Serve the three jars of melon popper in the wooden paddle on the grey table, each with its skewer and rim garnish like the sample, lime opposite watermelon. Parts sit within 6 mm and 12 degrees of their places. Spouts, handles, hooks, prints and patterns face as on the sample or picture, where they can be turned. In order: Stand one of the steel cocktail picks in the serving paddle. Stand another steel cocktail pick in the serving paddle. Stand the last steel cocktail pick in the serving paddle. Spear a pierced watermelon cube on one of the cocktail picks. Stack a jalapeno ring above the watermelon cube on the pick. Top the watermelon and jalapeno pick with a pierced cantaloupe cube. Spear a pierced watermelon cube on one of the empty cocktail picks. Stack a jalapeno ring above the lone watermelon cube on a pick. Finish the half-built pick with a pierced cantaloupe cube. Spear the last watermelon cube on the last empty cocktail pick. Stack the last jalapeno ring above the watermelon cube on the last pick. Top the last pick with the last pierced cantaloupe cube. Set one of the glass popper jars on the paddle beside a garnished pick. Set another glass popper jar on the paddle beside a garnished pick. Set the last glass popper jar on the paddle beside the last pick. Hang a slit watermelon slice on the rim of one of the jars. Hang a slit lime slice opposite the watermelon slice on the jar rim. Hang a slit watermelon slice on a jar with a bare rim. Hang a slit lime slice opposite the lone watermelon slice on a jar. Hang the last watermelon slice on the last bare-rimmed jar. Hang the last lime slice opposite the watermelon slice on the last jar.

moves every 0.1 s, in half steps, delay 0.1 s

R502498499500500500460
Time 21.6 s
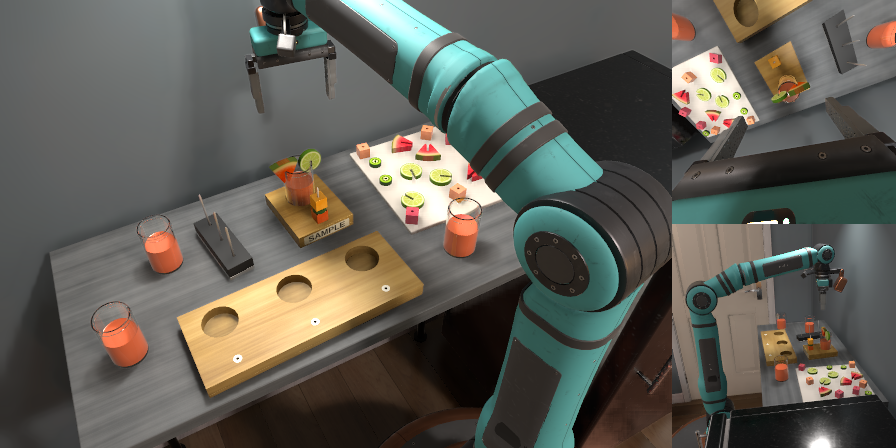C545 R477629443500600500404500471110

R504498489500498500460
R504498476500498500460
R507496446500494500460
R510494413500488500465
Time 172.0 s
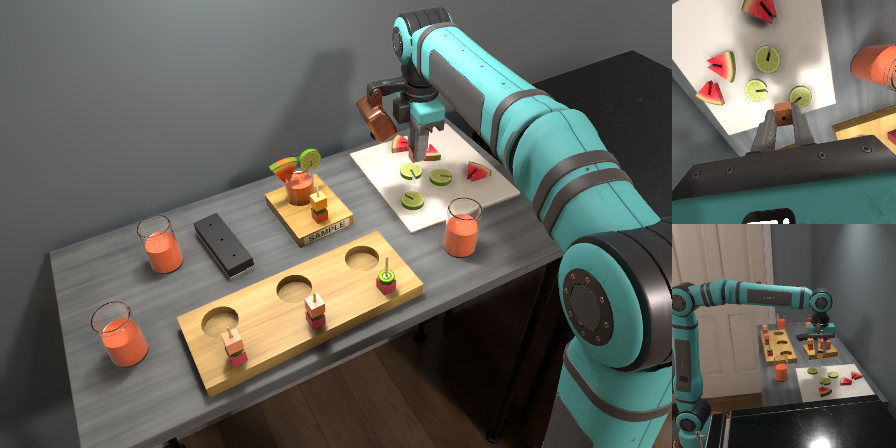C545 R529665451501600500524500403022

R450464333498620501500
R450464333498616501500
R450464333500610500500
R452464334500602500500
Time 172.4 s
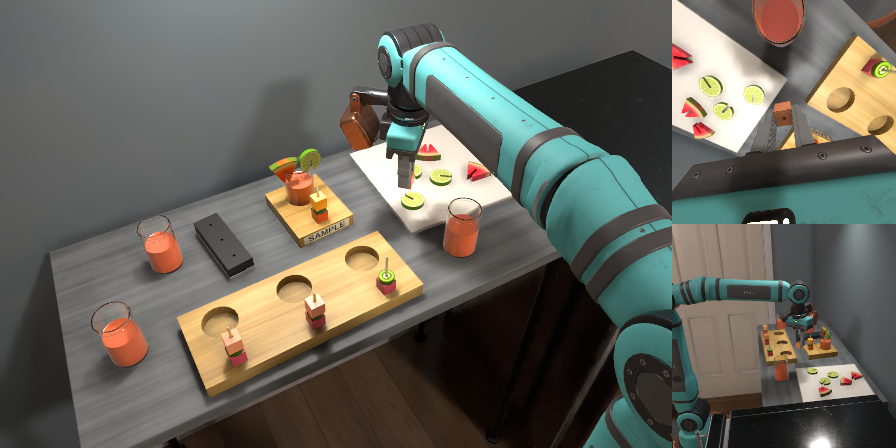C545 R522660426501600500462500407022

R453464341501590502500
R459468358499574503500
R465472379499558503500
R474480408498540501500
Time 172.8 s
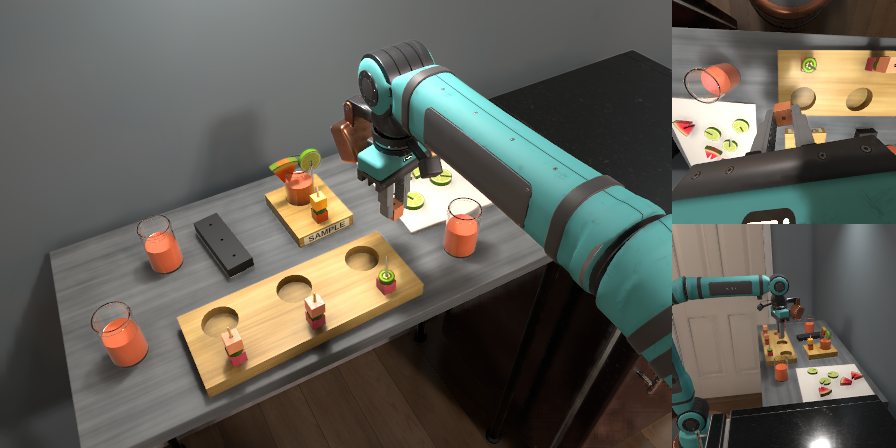C545 R515655402501600501423501436022

R482484433498526501500
hold
R494494478
R498496492500504500500
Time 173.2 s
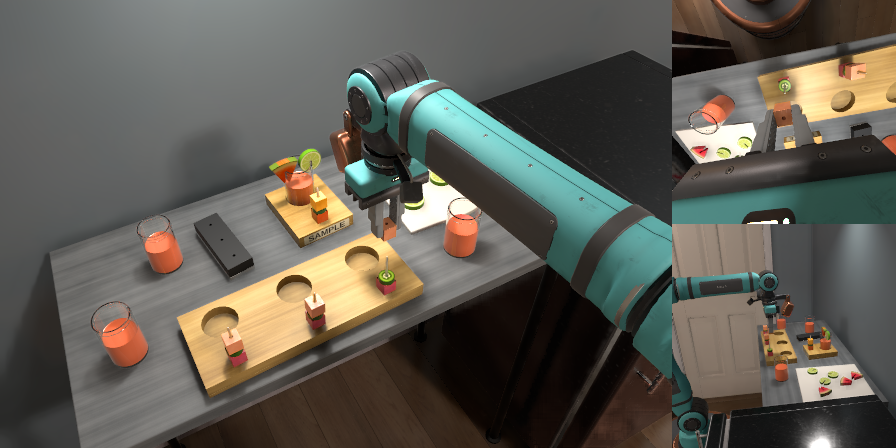C545 R512652390500600500413500451022

R500498496500502500500
hold
hold
hold
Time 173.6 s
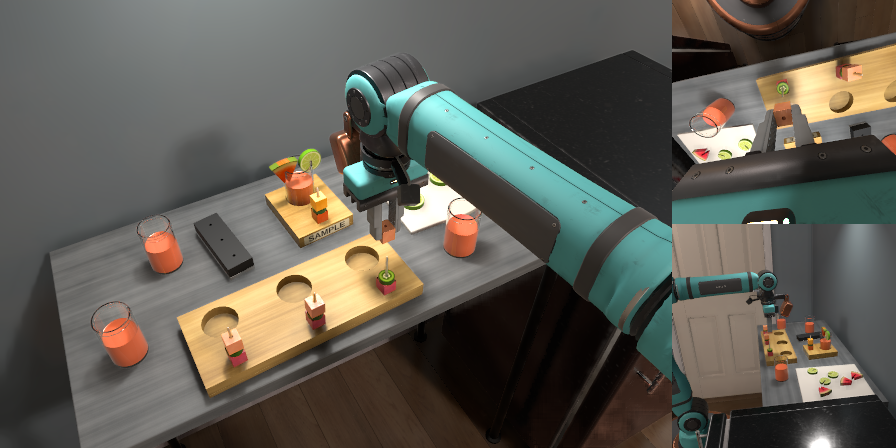C545 R511652389500600500412500452022

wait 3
R504512494500496500500
R506526490500494500500
R506540490502492499500
R506546493
R502546495
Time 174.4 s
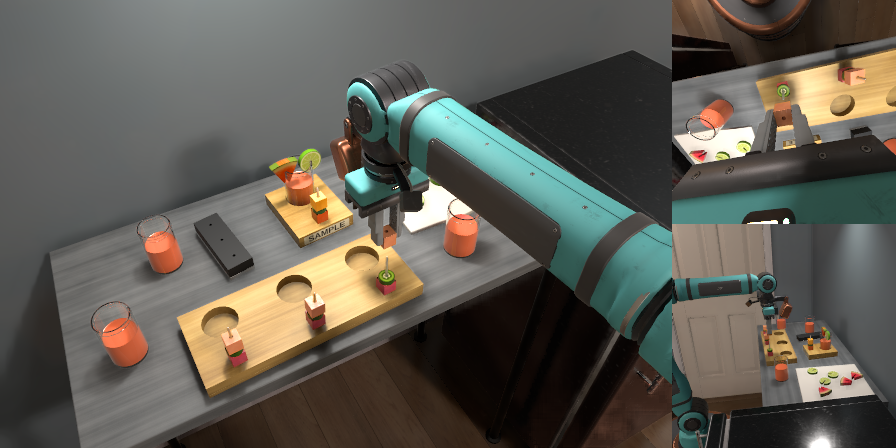C545 R512655389500600500413500450022

R501542497501498502500
R501536497
R502530499
R502520499
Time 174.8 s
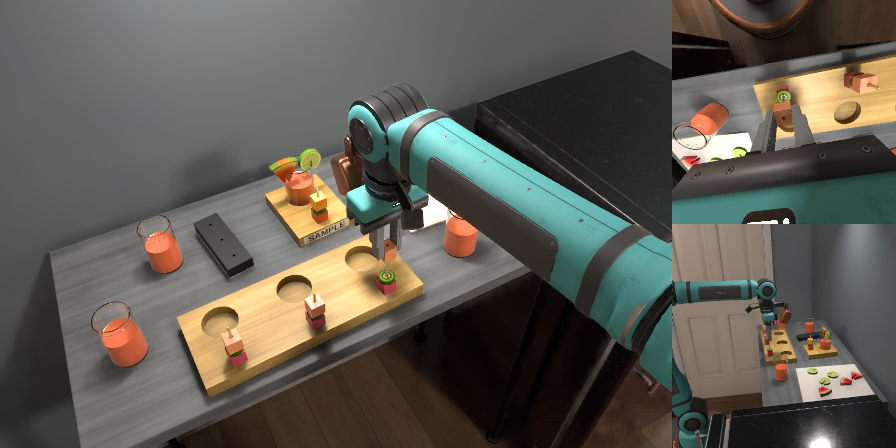C545 R512662388500600500414500449022

hold
hold
hold
hold
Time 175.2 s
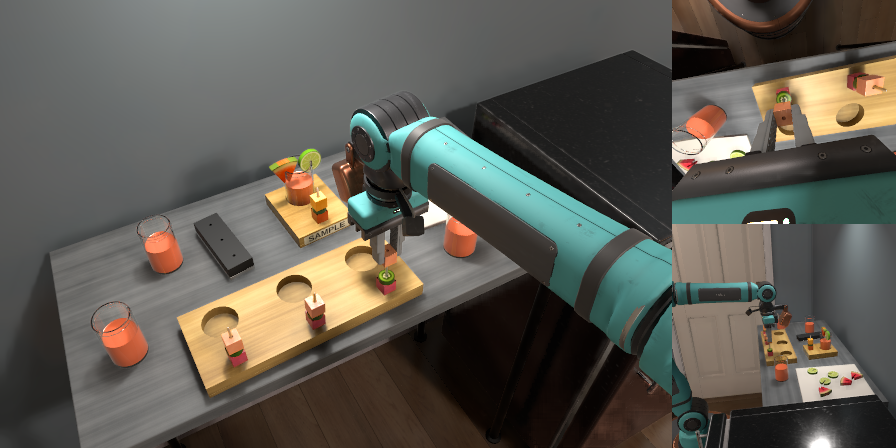C545 R512665388500600500414500449022

R501514497
R501526497
R501540497499500498500
R501548497
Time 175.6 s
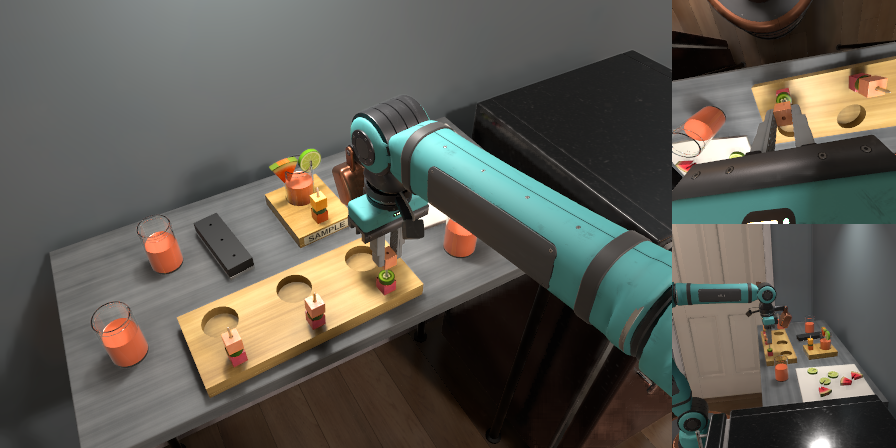C545 R512667388500600500414500449022

R501546497
R501538497
hold
R501510497
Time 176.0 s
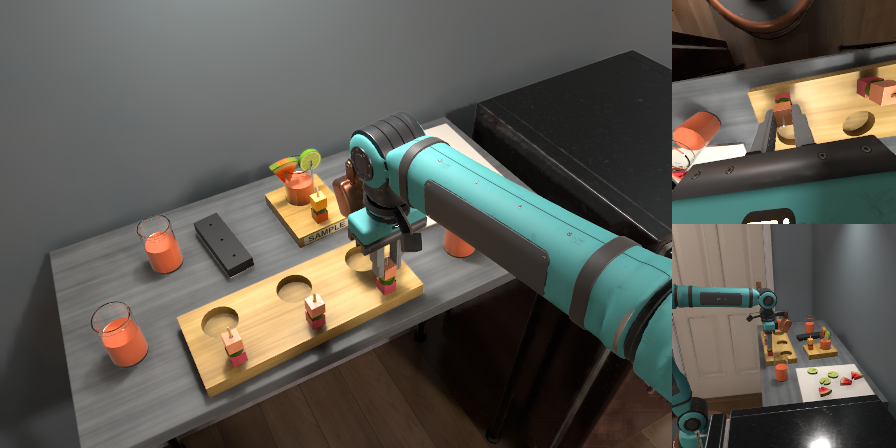C545 R512673388501600500414500449022

hold
hold
R499498498500498500540
R499498498500498500540
R499498498500500500540
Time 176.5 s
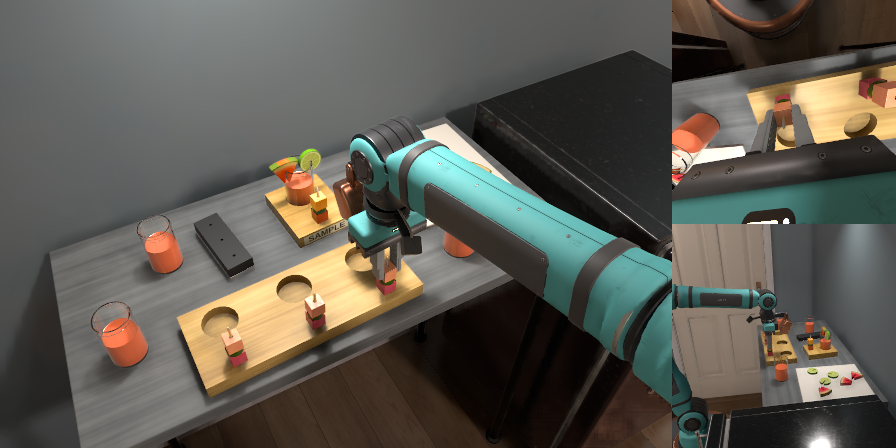C545 R512674388501600500414500449022

R501498497500500500535
hold
hold
R502494499
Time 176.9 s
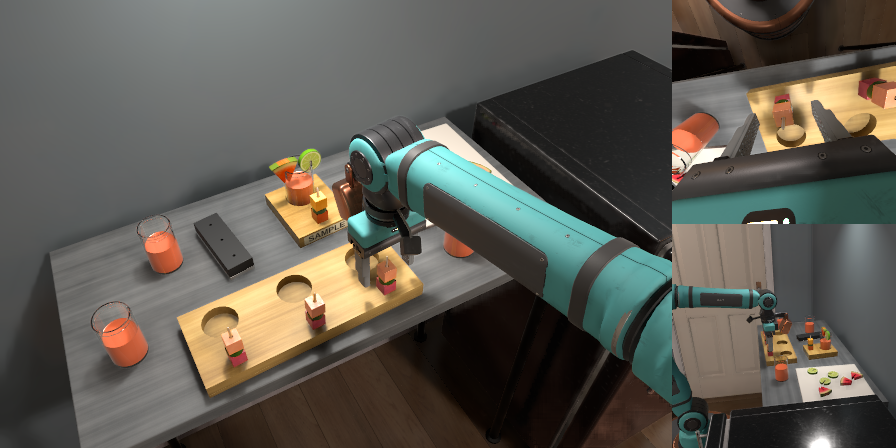C545 R512674388501600500414500448077

R502480499
R502460499
R501432497
R499410498
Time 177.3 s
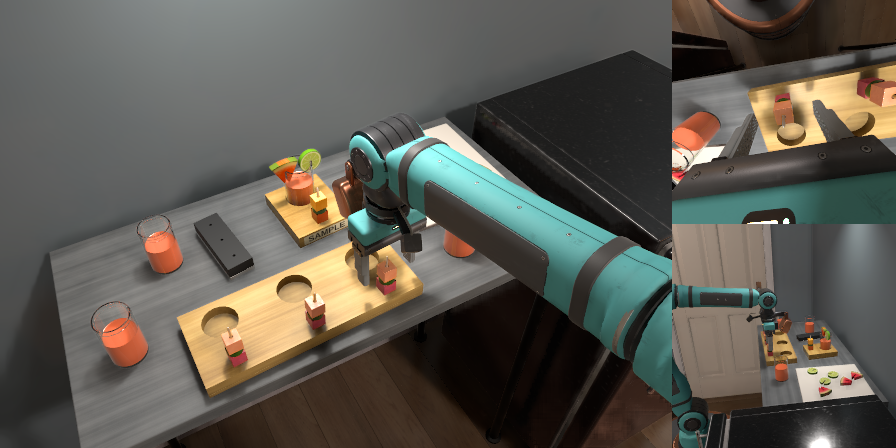C545 R512672388501600500414500448077

R494408496
R481422493
R449446486500502500500
R415468479
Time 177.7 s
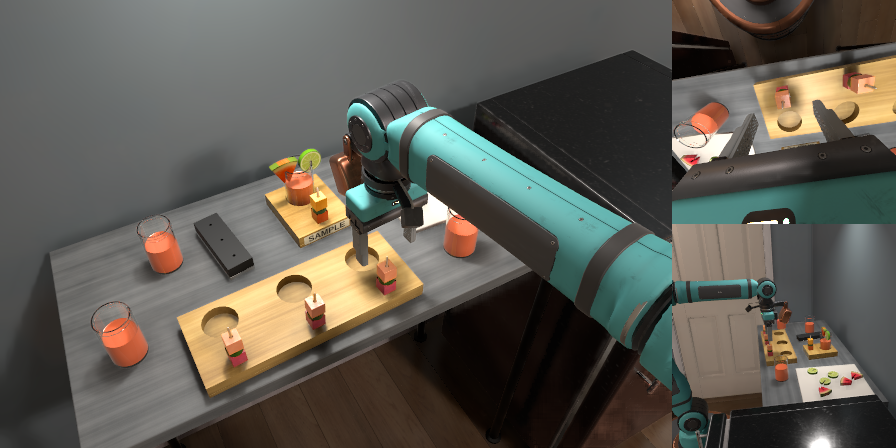C545 R511659388501600500414500448077

R374484472
R346496465
R328502460
R320506457499502503500
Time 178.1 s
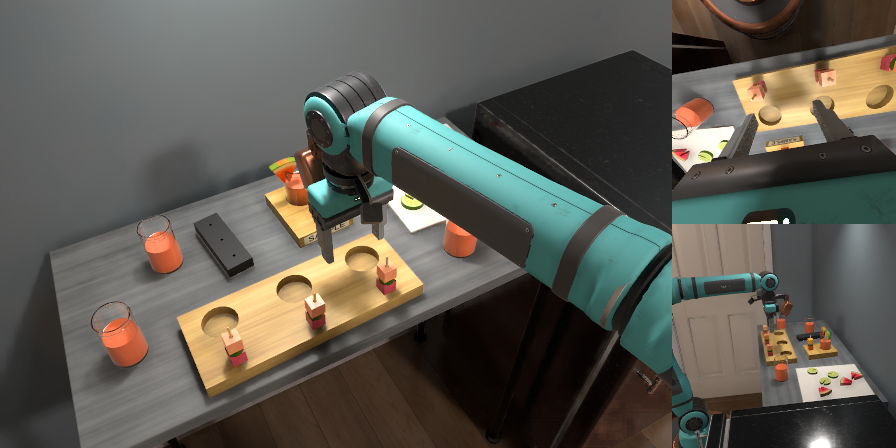C545 R496656385501600500414501449077

R317510456
R316510457
R316510457499502503500
R316510457
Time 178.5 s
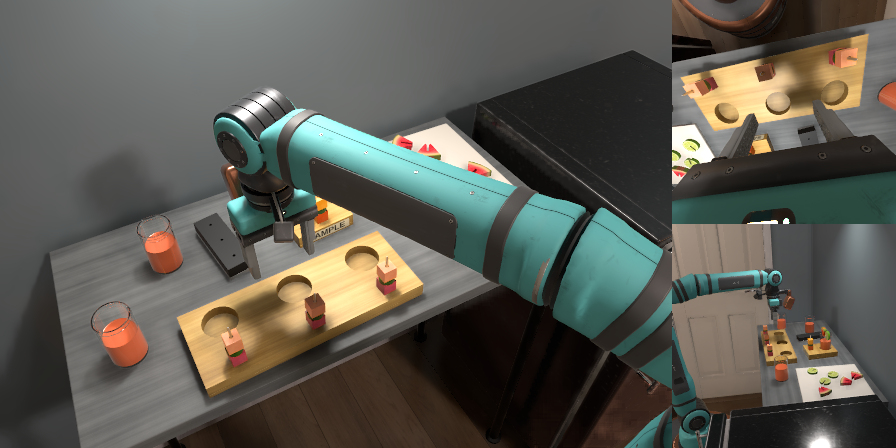C545 R469657379501600500414501450077

R316512457
R316512457501502502500
R318510458
R323510458
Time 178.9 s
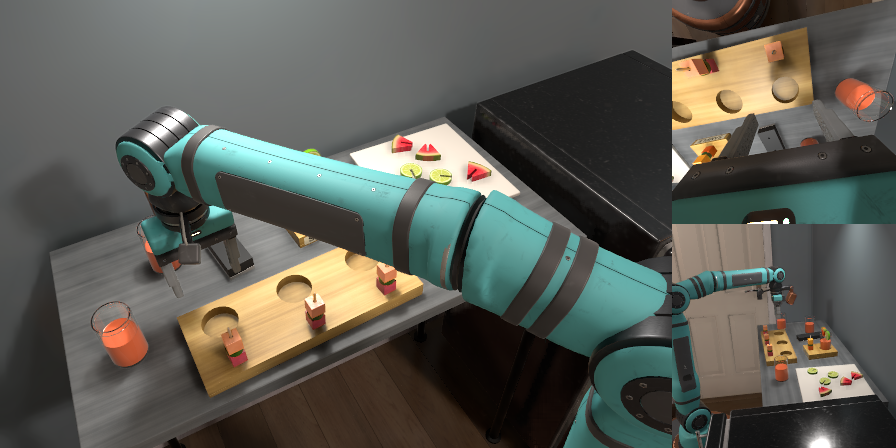C545 R442658372501600500413501450077

R341508463498502501500
R363508468
R395506475
R425502482
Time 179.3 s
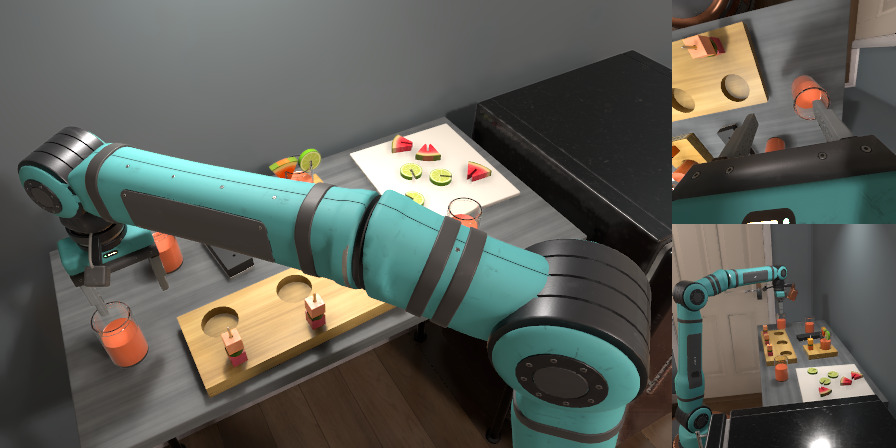C545 R417660367501600500413501451077

R456500487
hold
R492498497501500502500
hold
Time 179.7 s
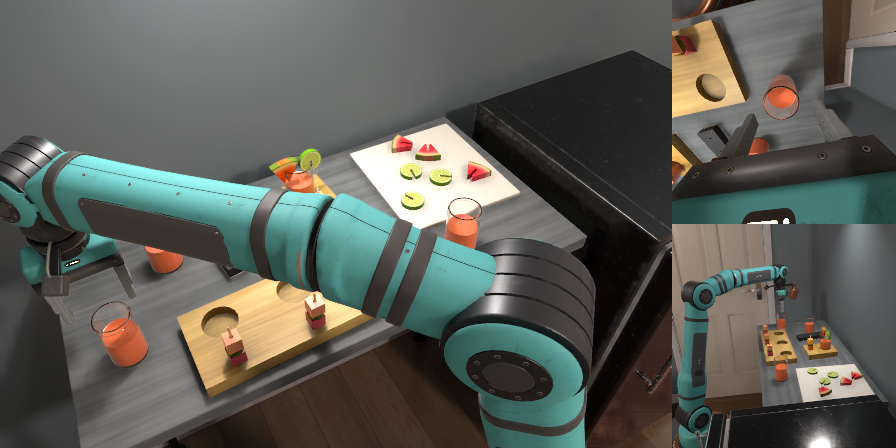C545 R407661364501600500413500451077

R502498499
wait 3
R504496498
R504496500
hold
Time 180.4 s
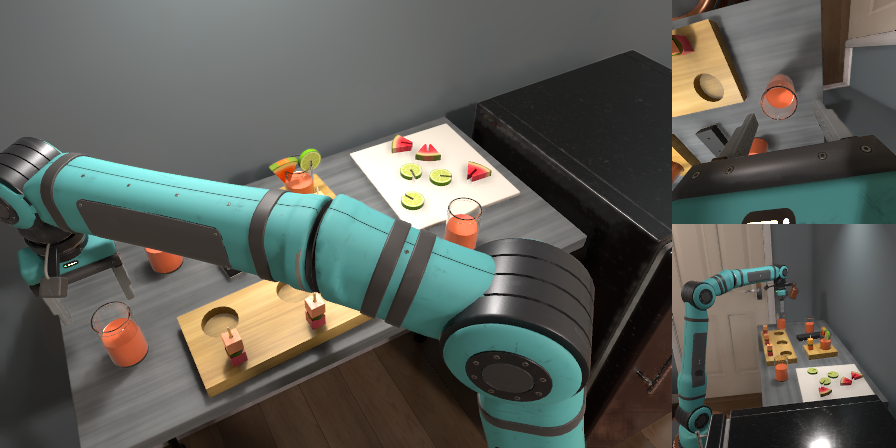C545 R407661364500600500413500451077

hold
hold
hold
R510514498
R514534498500502500500
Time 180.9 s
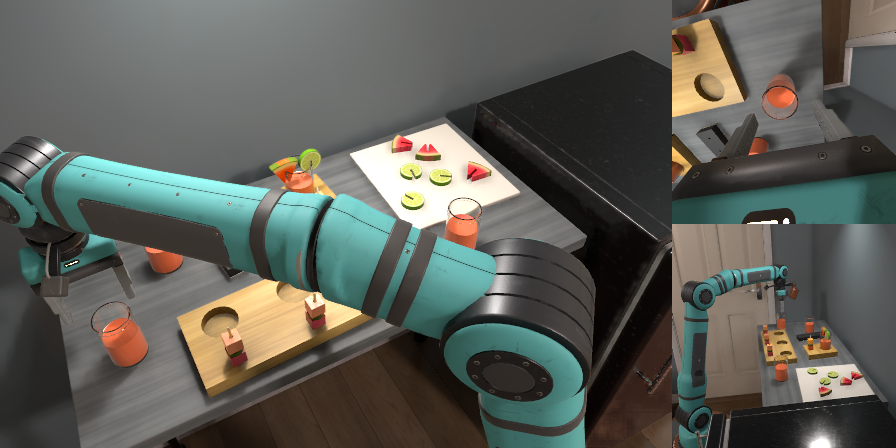C545 R407661364500600500413500451077

R514558498
R512570497
R505568497
R505556497
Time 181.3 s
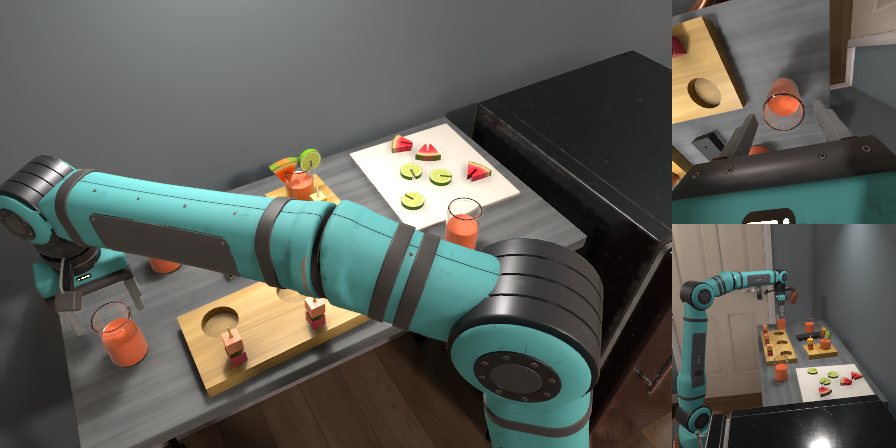C545 R409669364500600500412500452077

R504534498
hold
hold
hold
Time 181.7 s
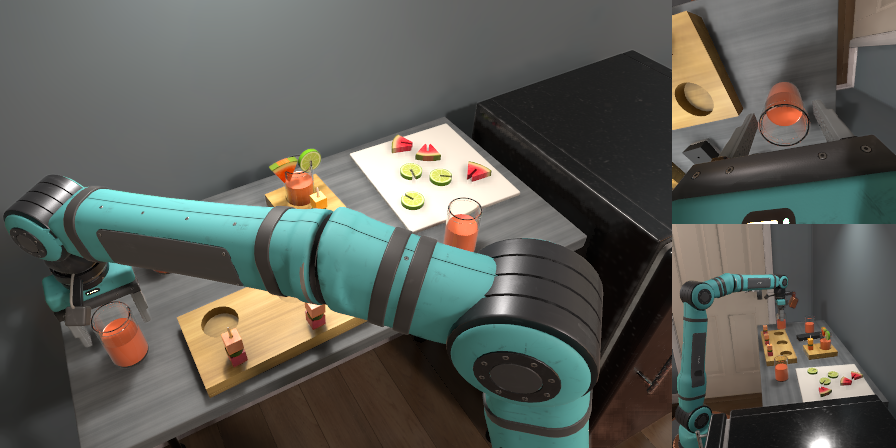C545 R409675364500600500412500452077

hold
R502498499500500500475
hold
hold
hold
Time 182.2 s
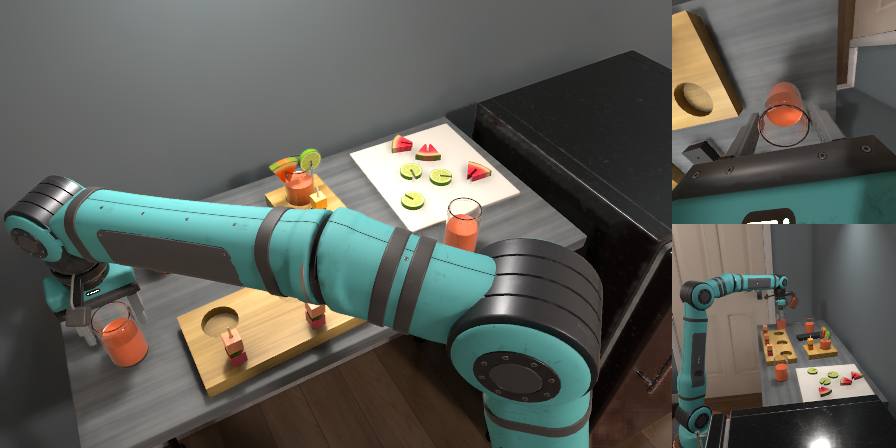C545 R409675364500600500412500452057

R502496499
R503486496500500500493
R503472496500500500504
R503452496
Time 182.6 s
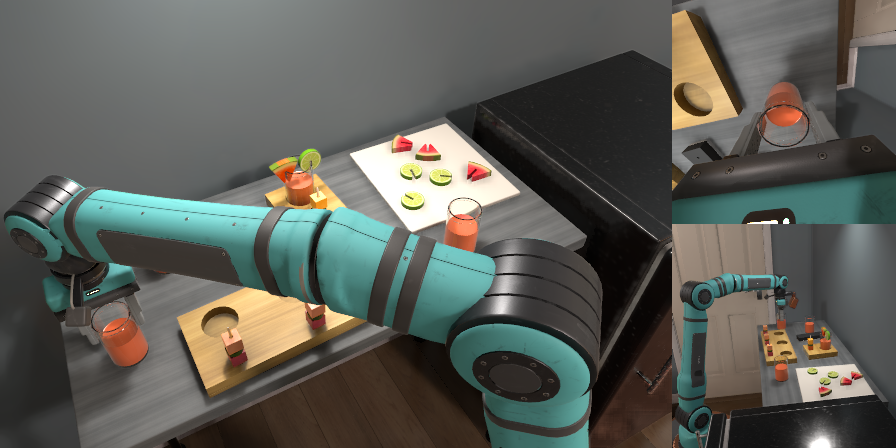C545 R409675364500600500412500452058

R504436498
R509434500
R520444504
R542460509
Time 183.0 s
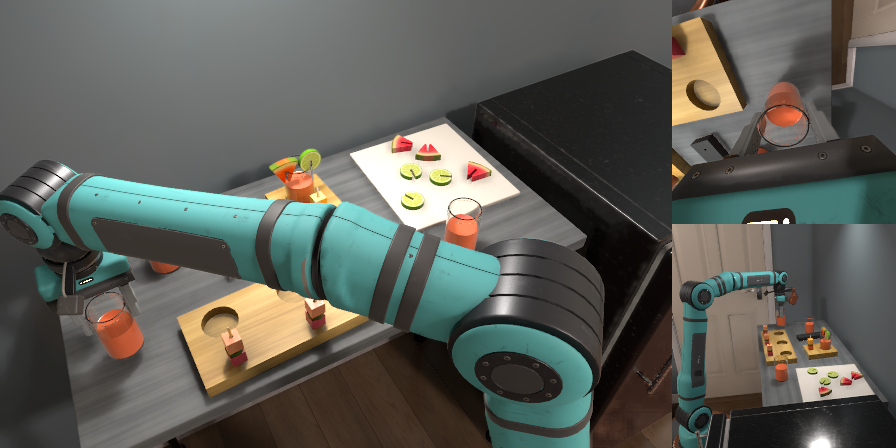C545 R409668364500600500412500452058

R567472515
R597482523
R619486527
R629494529
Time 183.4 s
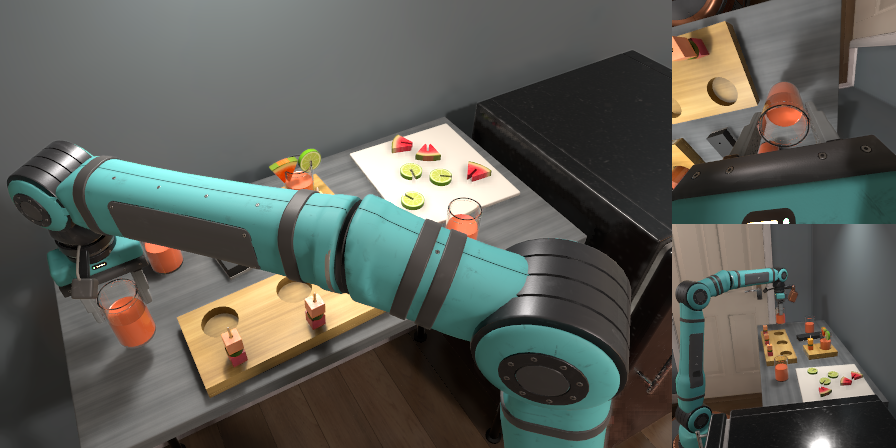C545 R416663366500600500412500452058

R626496528
R611498525
R594498522
R569498516
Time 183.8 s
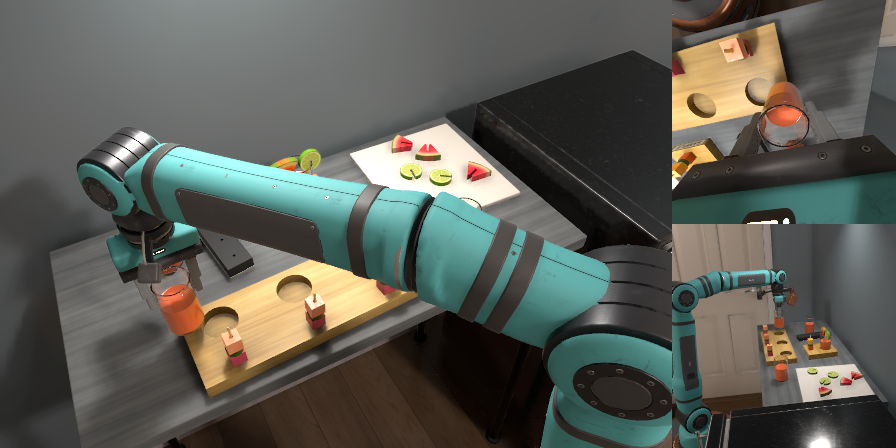C545 R435663371500600500412500452058

R552498511
R531496505
hold
hold
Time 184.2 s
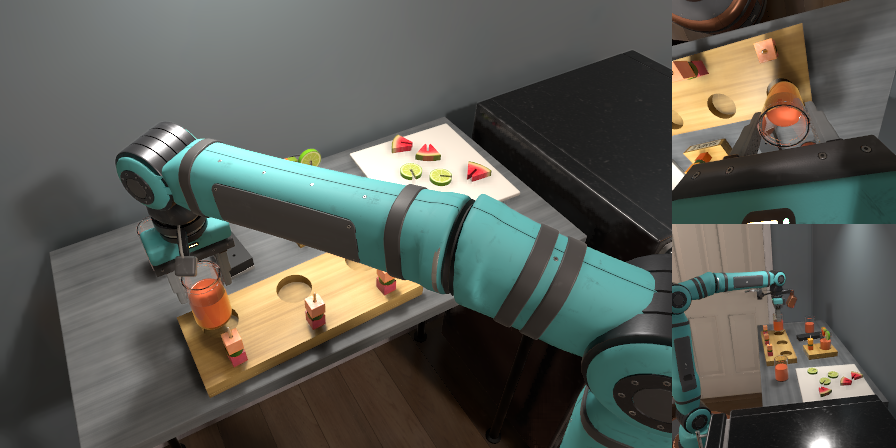C545 R444663373500600500412500452058

hold
hold
R502508499501500502500
R502520499
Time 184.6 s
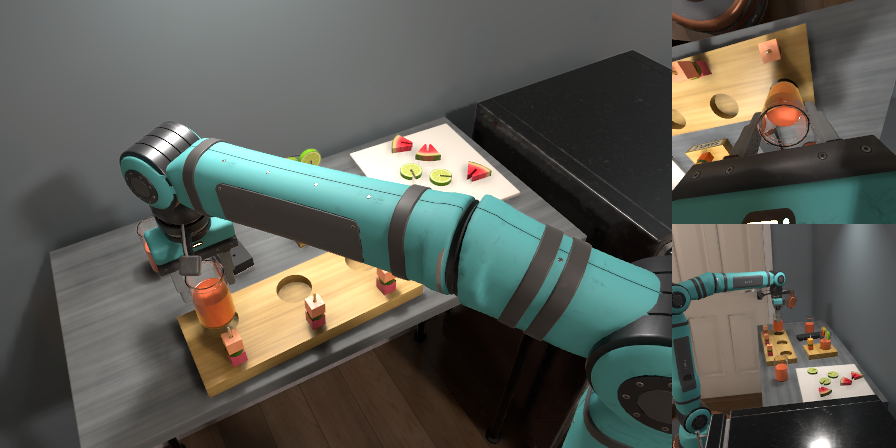C545 R445663373500600500412500452058

R502528499
R504530498
R504528498
R504528498
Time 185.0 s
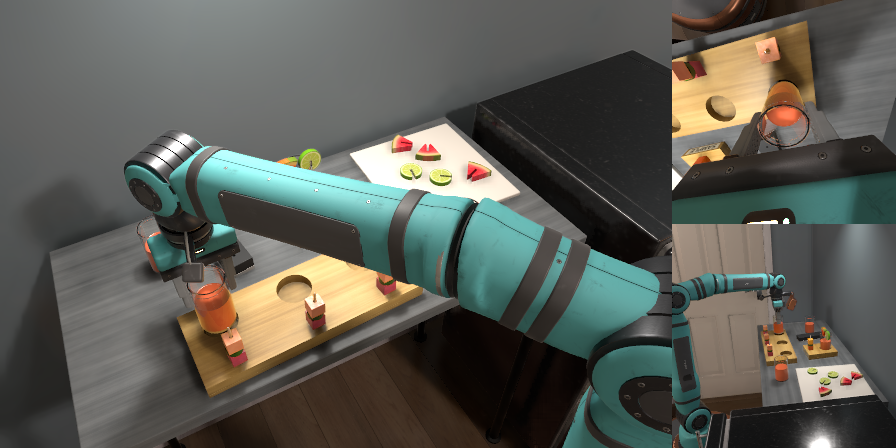C545 R445667373500600500412500452058

R502526499
R502524499
R502516499
hold
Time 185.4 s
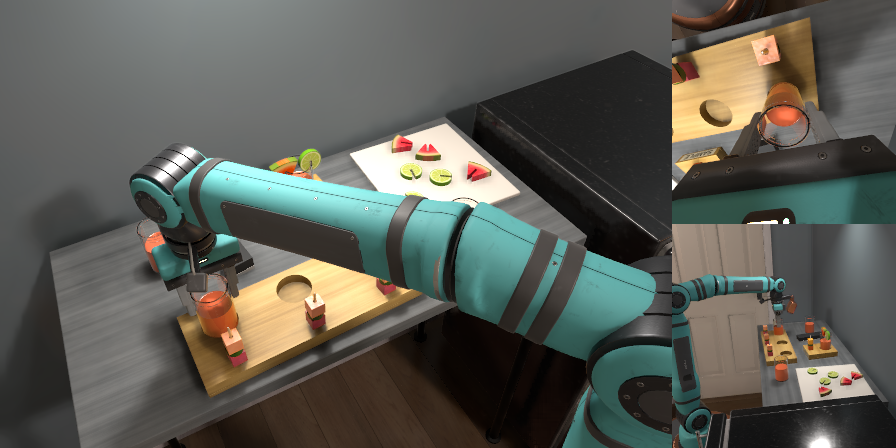C545 R445672373500600500412500452058

hold
hold
hold
R502498499500500500521
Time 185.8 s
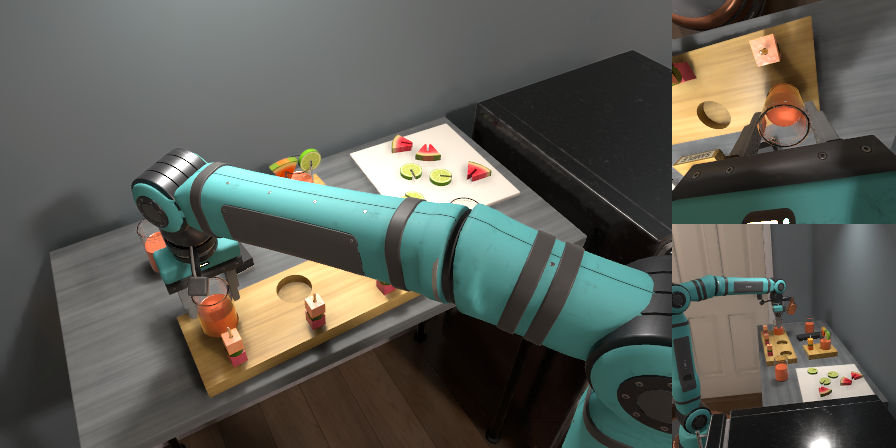C545 R445673373500600500412500452058

hold
hold
hold
R504488498
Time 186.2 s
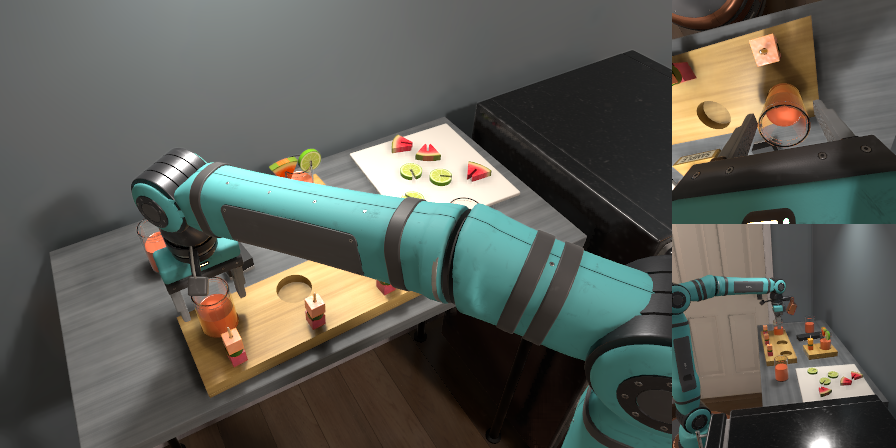C545 R445673373500600500412500452079

R504472498
R501450502
R496432506
R482428522
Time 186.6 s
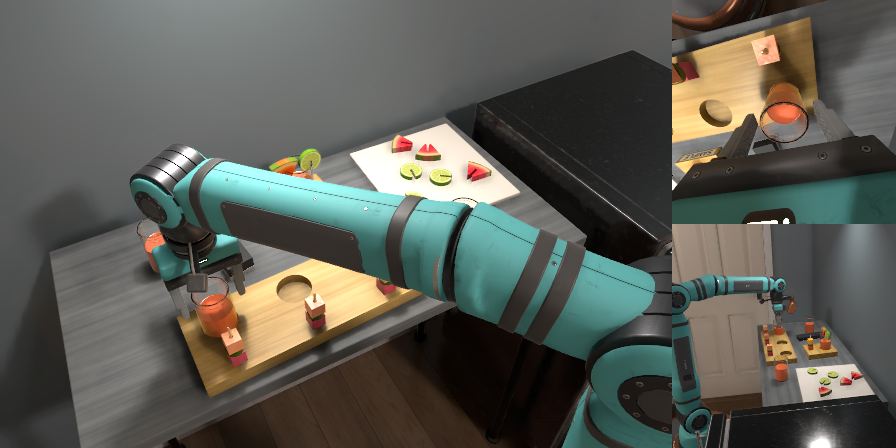C545 R445670373500600500412500452079

R462434547
R438450578
R416468607
R400486625
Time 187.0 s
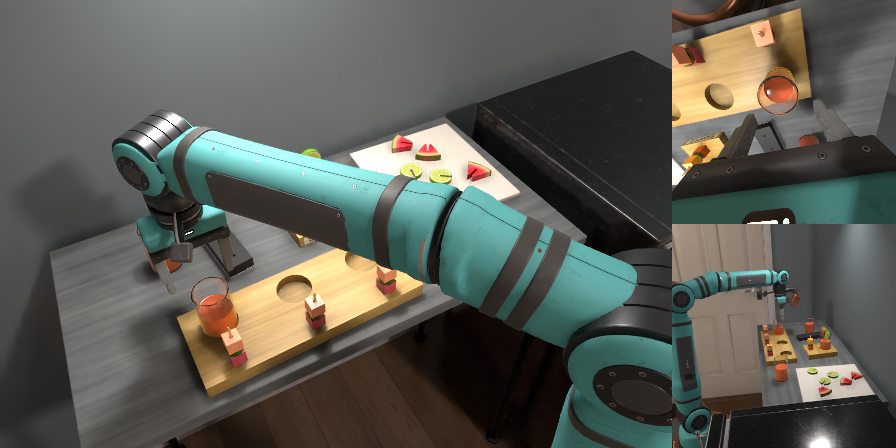C545 R440661379500600500412500452079

R394498635
R397504629
R409506616
R427506594500500500500
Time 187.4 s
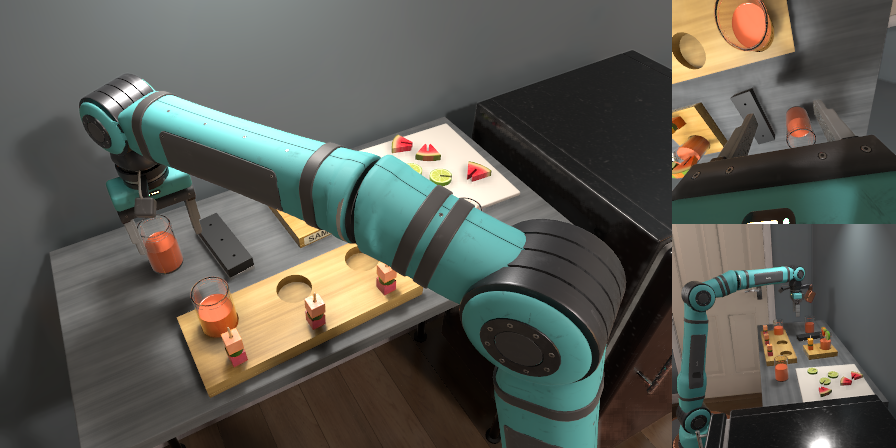C545 R424659398500600500412500452079

R447504570
R466502545
R483500524
R494498510
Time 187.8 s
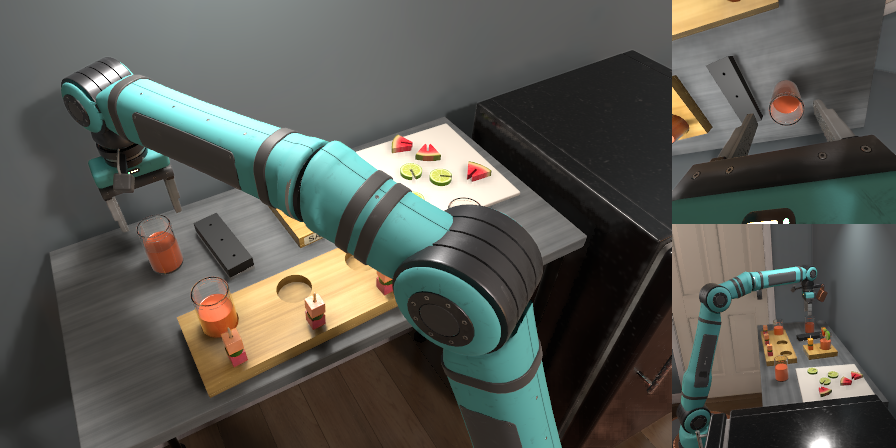C545 R414660410500600499412500452079

hold
hold
hold
hold
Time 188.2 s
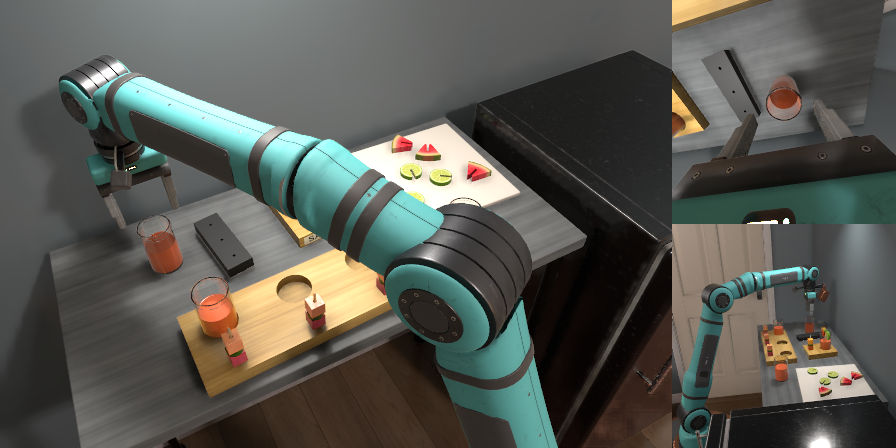C545 R413661412500600500412500452079

R502516499
R501536497
R501560497
R501572497501500502500
R504566498
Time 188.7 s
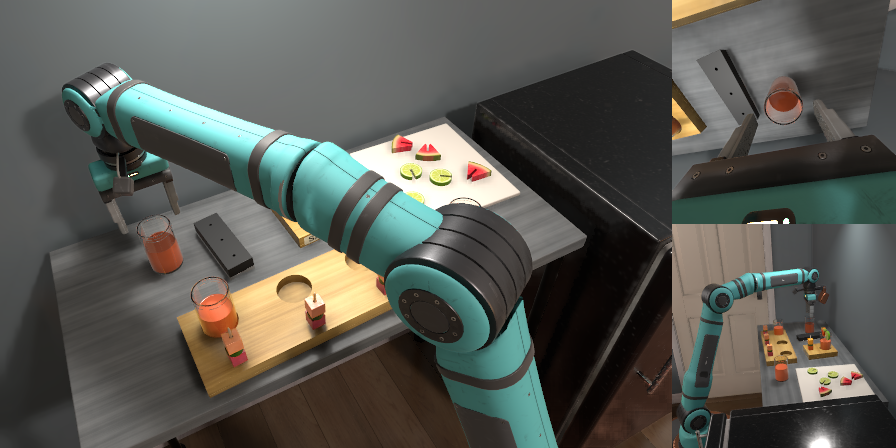C545 R413665412500600500412500452079

R504552498
R504532498
hold
hold
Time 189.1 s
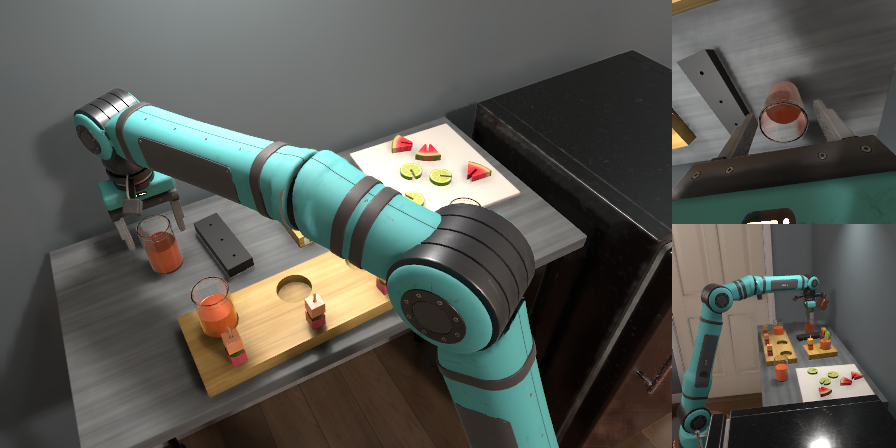C545 R413674412500600500412500452079

hold
hold
R502498499500500500473
hold
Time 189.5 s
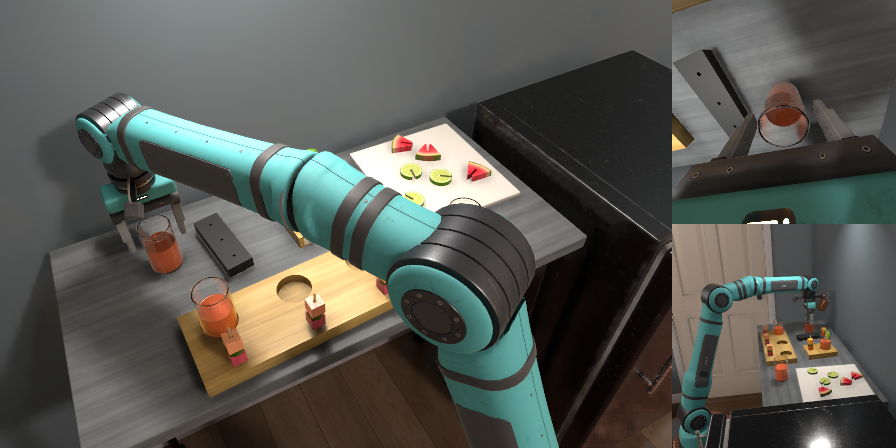C545 R413675412500600500412500452079

hold
hold
R504494498
R504484498500500500493
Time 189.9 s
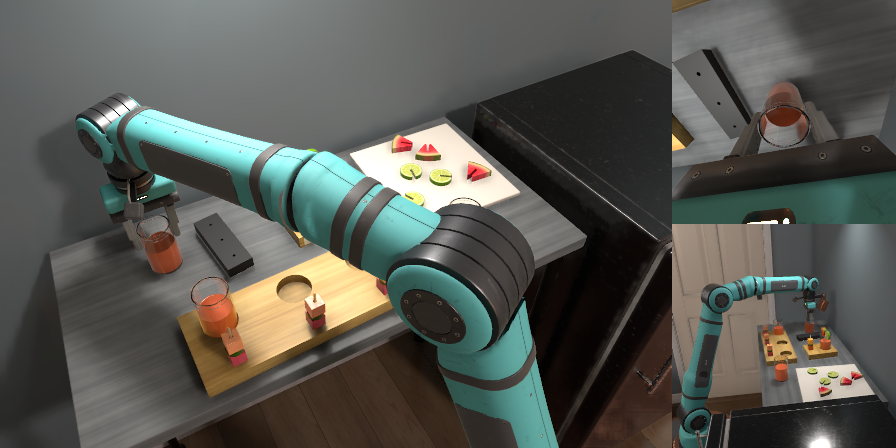C545 R413675412500600500412500452057

R504470498500500500504
R504450498
R504436498
R509436496
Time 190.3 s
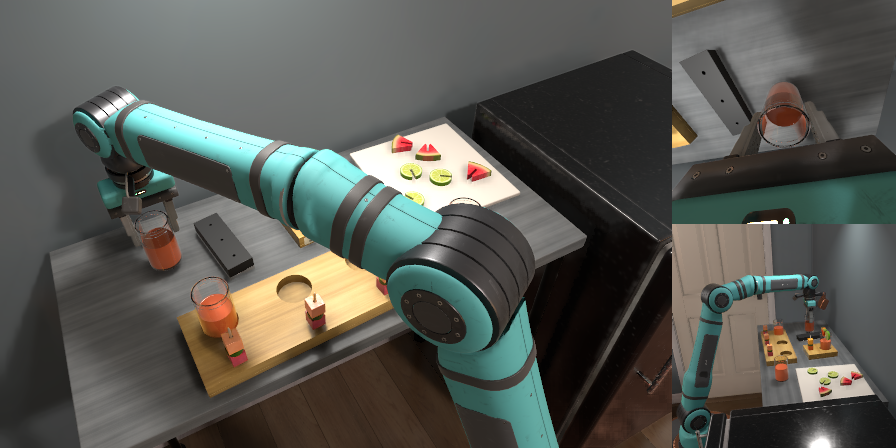C545 R413671412500600500412500452057

R521446492
R547460482
R573472472
R605480459
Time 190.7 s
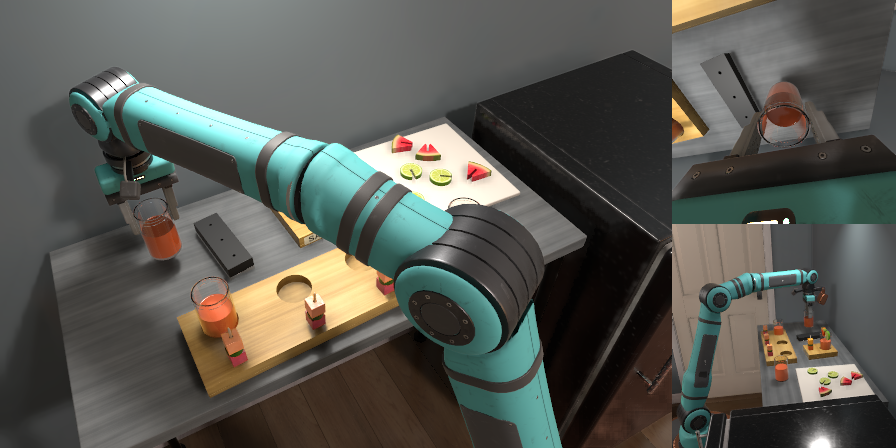C545 R416664410500600500412500452057

R627484451
R641490446
R649494445
R651498444
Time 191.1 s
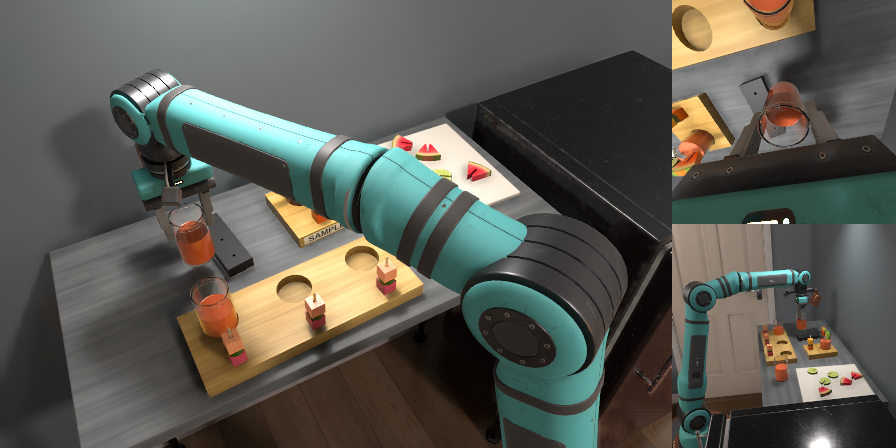C545 R434663404499600500412499452057

R648498443
R644498445
R635498449
R618498455
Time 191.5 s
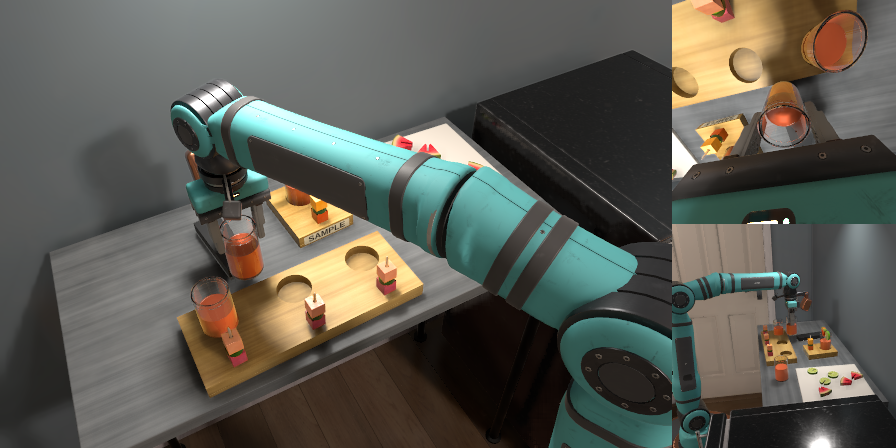C545 R456663396499600500412499452057

R599498462
R575498471
R552498480
R532496487
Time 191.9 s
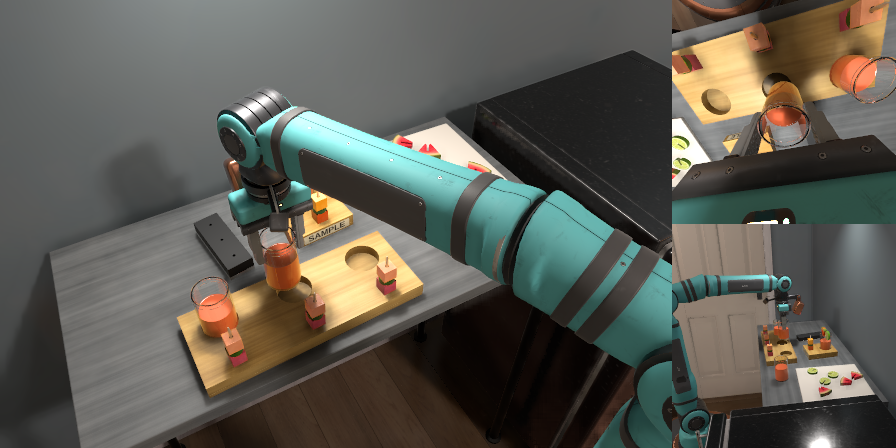C545 R471663390500600500412500452057

hold
hold
R504496498
hold
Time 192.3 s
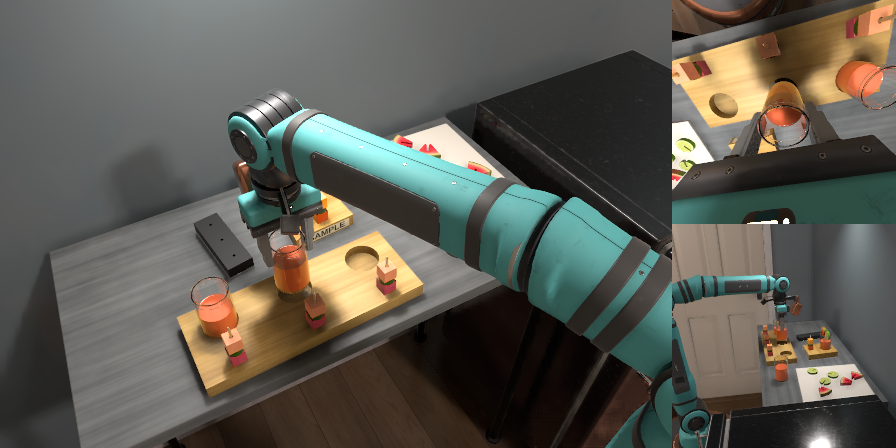C545 R474663389500600500412500452057

hold
R502508499
R504520498
R504528498
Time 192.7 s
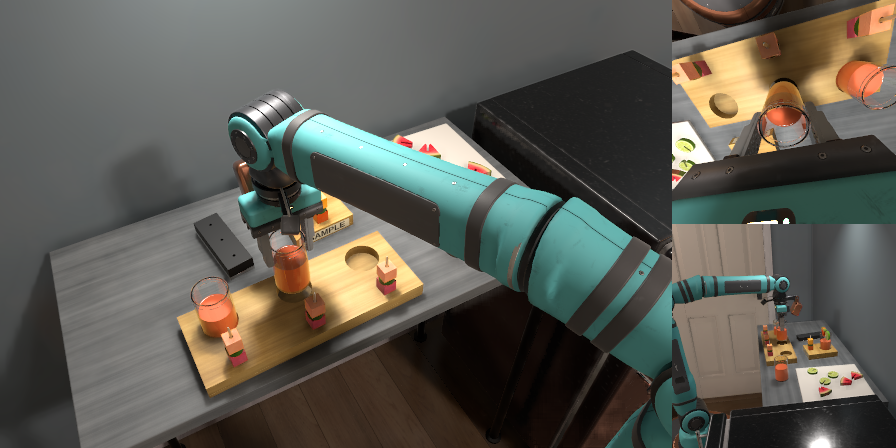C545 R474664389500600500412500452057

R504530498
R501530497
R501528497
R501528497
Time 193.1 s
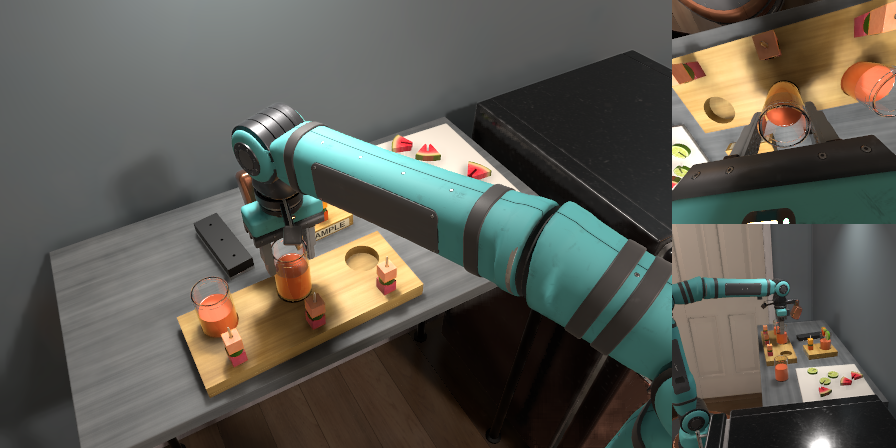C545 R474669389500600500412500452057

R502524499
R502518499
hold
hold
